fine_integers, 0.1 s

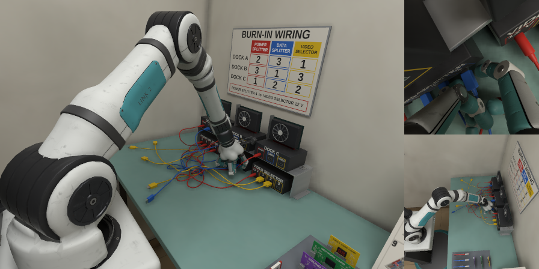R 711 273 825, 51 4 -86, -86 1 -51, 39, tips 0 28 100, 20 -6 146, 16 22 108, -16 22 108, -20 -6 146. Base. Camera 51 -343 1305, 56 75 -36, 81 -58 6
71071,27331,82506,-19038,18952,-4822,3881,0,2831,9953,1963,-596,14628,1563,2214,10814,-1564,2177,10802,-1951,-608,14634,0,0,0

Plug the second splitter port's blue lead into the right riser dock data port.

70313,27472,82374,-19005,18923,-5082,3839,0,2782,9976,1895,-578,14607,1571,2209,10821,-1597,2156,10817,-1946,-560,14639,0,-1,0
